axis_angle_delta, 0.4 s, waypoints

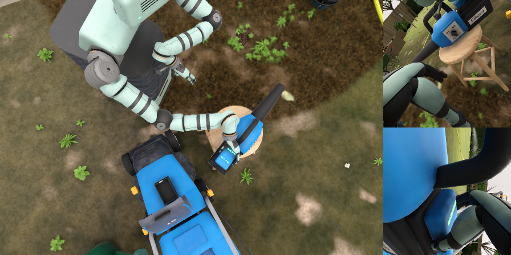R 761 -306 577, -17 -62 -76, 95 -31 5, 62, tips 7 4 104, 16 78 105, 3 79 105. L 416 -37 596, 0 0 -100, -100 0 0, 81, tips 13 10 103, 18 -89 104, 3 -89 105. Camera 641 -420 1680, -8 16 -98, 92 40 -1

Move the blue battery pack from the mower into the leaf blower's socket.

right position: -0.1 0.0 -1.4; rotation: 0.14 0.96 0.24 0.5; gripper: 4.7; thumb: 0.7 4.1 -0.9; index: 0.1 -2.7 -0.2; middle: 0.1 -1.3 -0.1
left position: 0.1 0.0 0.0; rotation: 0.32 0.94 0.14 0.1
